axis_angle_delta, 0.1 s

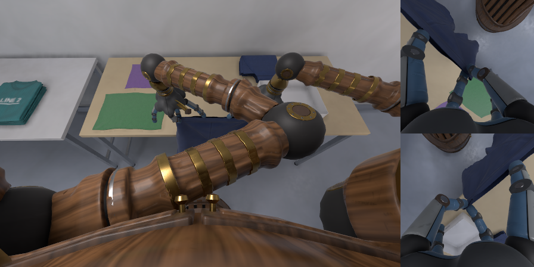R 513 -275 1071, -1 9 -100, 100 0 -1, 0, tips 0 -11 173, 122 0 175, 1 9 172, -116 0 177. L 515 81 1080, 0 -14 -99, -100 0 0, 0, tips 0 11 183, 116 0 177, 0 -8 183, -116 0 177. Base. Camera 101 -7 1705, 47 -1 -88, -3 -100 0

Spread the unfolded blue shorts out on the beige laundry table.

right position: 1.0 0.0 -3.1; rotation: -0.83 -0.55 -0.13 0.4; thumb: 0.0 1.8 -1.3; index: 0.0 0.0 -0.1; middle: -0.1 -2.5 -2.0; ring: 0.0 0.0 0.0
left position: 1.0 0.1 -3.1; rotation: 0.96 0.27 0.05 0.5; thumb: 0.0 -3.9 -2.8; index: 0.0 0.0 0.0; middle: 0.0 5.2 -4.1; ring: 0.0 0.0 0.0
base: 0.0 0.0 0.0
